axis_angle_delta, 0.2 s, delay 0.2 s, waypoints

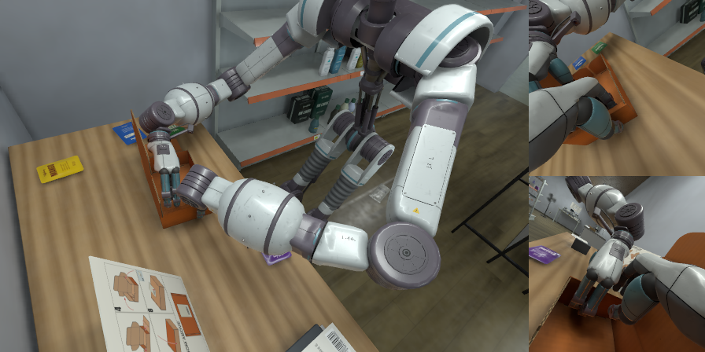R 673 -29 875, 15 48 -86, 24 83 50, 32, tips 21 32 153, 30 84 154, 6 84 154. L 612 10 815, 1 10 -99, 9 99 10, 6, tips 22 -48 153, 29 -75 154, 6 -75 154. Base. Camera 804 499 1562, -46 -51 -73, -83 54 14

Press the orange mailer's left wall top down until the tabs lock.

right position: 0.1 -0.2 -1.8; rotation: 0.84 -0.47 0.29 0.1; thumb: 0.0 0.1 0.0; index: 0.0 0.0 0.1; middle: 0.0 0.1 0.0
left position: 0.0 0.0 -0.1; rotation: -0.83 0.56 0.09 0.3; gripper: 0.0; thumb: 0.0 -0.4 -0.1; index: 0.1 0.1 -0.1; middle: 0.0 0.2 -0.1
base: 0.0 0.0 0.0
